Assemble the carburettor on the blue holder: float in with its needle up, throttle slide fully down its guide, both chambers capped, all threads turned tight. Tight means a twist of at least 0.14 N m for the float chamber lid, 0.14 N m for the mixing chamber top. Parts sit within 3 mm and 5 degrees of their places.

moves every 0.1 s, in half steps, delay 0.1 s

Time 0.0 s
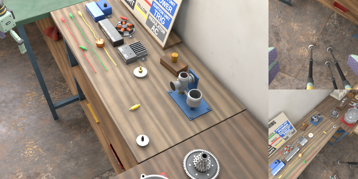C550 R385679454500600500582500442120e303649434

hold
B504500497
B514500489
B528499479
B542498470
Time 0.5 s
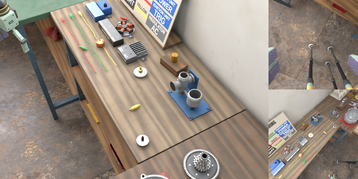C550 R390678456500600500580500440120e305649436

B552498463
B557498458
B559497457
B558497458
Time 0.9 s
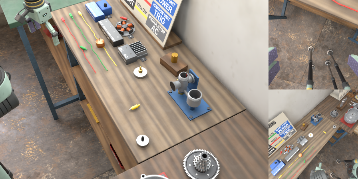C550 R419679467500600500573500431120e331649455

B554497460
B545498467
B533499475
B521499484
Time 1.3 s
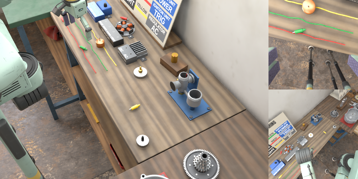C550 R448679474500600500564500424120e361649473

hold
hold
hold
hold
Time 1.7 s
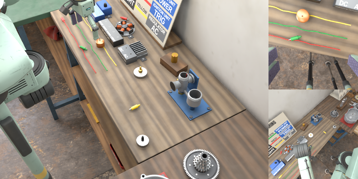C550 R452679474500600500563500422120e368649476

hold
hold
R502500503500500500460
R513504518500496500460
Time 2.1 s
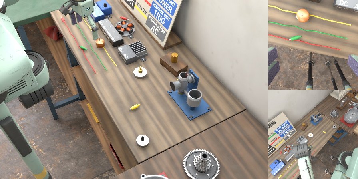C550 R452679474500600500563500422120e368649476

R522510536500494500460
R535520556500492500460
R544532569500490500460e536508524
R541540566500488500460e532510521
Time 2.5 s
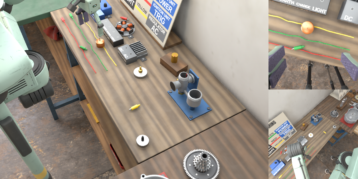C550 R458682484500600500567500426096e372650479

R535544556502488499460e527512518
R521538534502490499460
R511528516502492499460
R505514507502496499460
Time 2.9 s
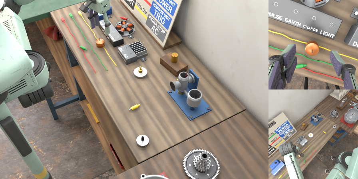C550 R465691494499600499573500431060e378653483

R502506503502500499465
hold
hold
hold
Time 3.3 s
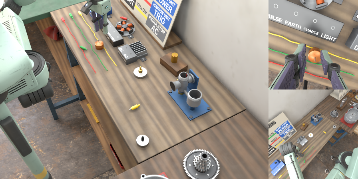C550 R465692495500600500573500432023e379654484

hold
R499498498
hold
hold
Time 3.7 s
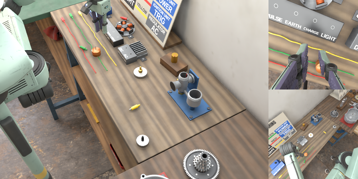C550 R465692494500600500573500432020e378654484

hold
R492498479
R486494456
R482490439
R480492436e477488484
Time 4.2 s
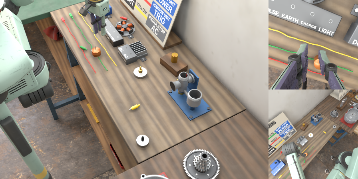C550 R464691490500600500573500432020e376653483

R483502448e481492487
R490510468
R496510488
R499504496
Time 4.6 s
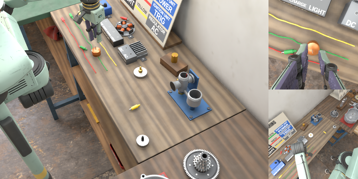C550 R460692479500600501573500432020e372652480

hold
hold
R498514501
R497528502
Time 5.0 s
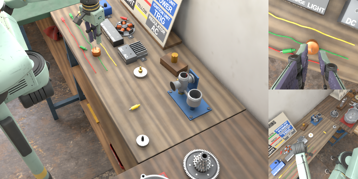C550 R460692478500600500573500432020e372652480

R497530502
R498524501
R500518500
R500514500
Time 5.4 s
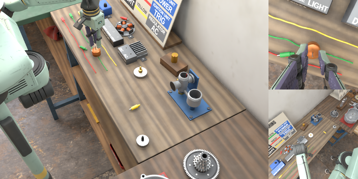C550 R460698479500600500573500432020e371656481

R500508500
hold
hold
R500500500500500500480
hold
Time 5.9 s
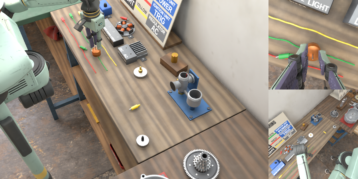C550 R460700479500600500573500432020e371657481

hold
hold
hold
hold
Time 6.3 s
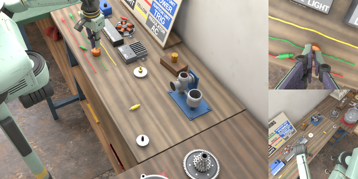C550 R460700479500600500573500432003e371657481

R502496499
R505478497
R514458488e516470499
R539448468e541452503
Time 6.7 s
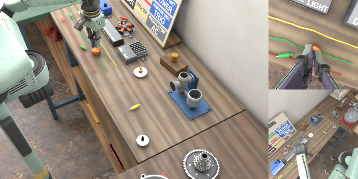C550 R460698478500600500573500432002e372656481

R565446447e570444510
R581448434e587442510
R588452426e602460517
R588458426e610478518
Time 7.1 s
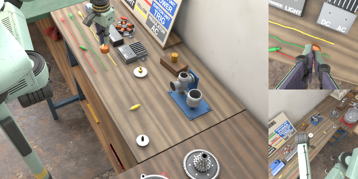C550 R473686468499600500573501432002e386644482

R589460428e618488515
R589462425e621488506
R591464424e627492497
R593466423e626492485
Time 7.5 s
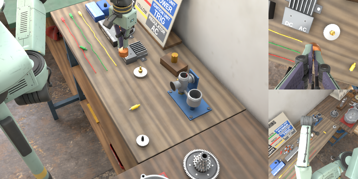C550 R492677452499600500573500432002e412639485

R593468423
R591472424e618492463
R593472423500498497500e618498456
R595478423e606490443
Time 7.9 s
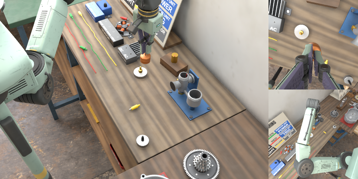C550 R512670435499600500573501432002e440637479

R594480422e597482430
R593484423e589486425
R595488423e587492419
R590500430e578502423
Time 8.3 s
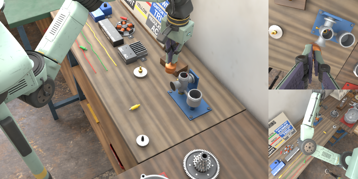C550 R533665417499600500574501432002e463634464

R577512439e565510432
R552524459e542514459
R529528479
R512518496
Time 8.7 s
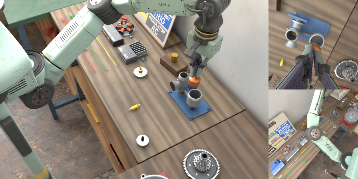C550 R549667404499600500574501432002e478636449

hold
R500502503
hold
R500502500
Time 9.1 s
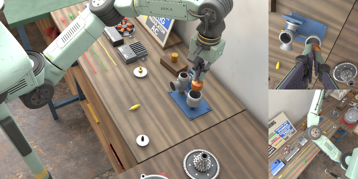C550 R551669403500600500574500432002e478637449

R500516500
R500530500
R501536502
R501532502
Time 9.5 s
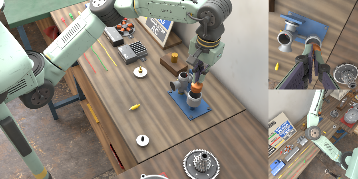C550 R551672403500600500574500432002e478638450

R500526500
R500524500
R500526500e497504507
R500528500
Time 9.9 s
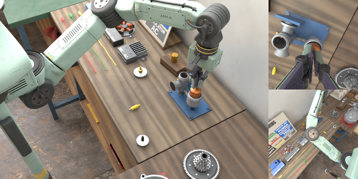C550 R551679403500600500574500432002e479641453

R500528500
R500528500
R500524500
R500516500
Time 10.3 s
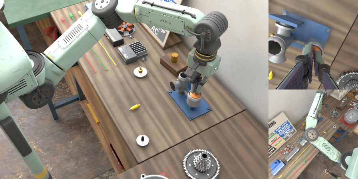C550 R551685403500600500574500432002e479643454

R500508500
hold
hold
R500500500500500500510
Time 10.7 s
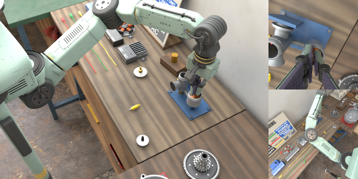C550 R551687403500600500574500432002e479644455

R500500500500500500509
R500498500
hold
hold
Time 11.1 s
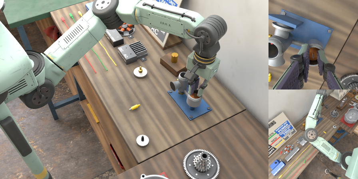C550 R551687403500600500574500432015e479644455

hold
R500498500
hold
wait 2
R500476503500504500525
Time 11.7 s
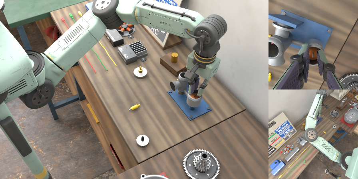C550 R551687403500600500574500432015e479644455

R499450508500512500500
R493430529500536500500e487478499
R487430555500560500500e478482513
R480452583500578500500e469498536
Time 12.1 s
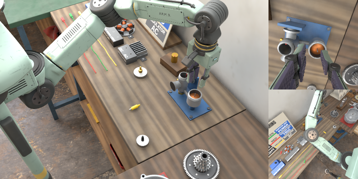C550 R550675408500600500559500419033e478641454

R476480602500588500500e466516553
R475504610501594502500e462528561
R475520610501594502500e459536560
R475534608501594502500e458542559
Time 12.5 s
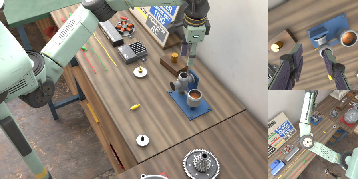C550 R544672430500600500496500400040e470644465

R476542602500594500500e453530552
R480546587500592500500e452520543
R483548573502586499500e462526536
R489544547503564500500e473518524
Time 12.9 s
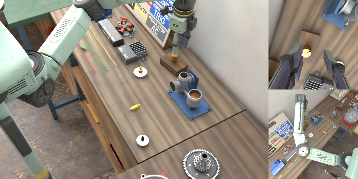C550 R540681451500600499432500427040e460651476

R496534522501536502500e482500510
R497518507500516500500e491494504
R500506503500504500500e496496501
hold
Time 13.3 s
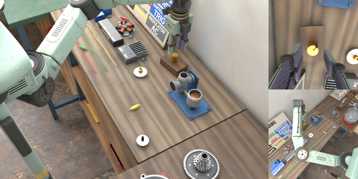C550 R538687456500600500416500445040e455653480

hold
R497512500
R498524501
R500524503
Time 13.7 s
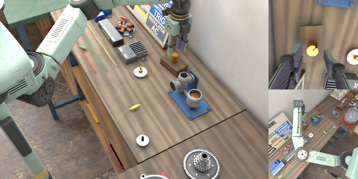C550 R538689456500600500416500445040e455653480

R500520500
R499516498
R500514500
hold
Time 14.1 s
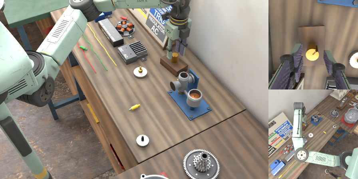C550 R538693456500600500417500445040e455655481

R500502500
hold
hold
R500500500500500500460
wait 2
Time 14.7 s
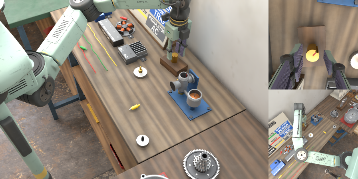C550 R538694456500600500417500445040e455656482

hold
hold
hold
hold
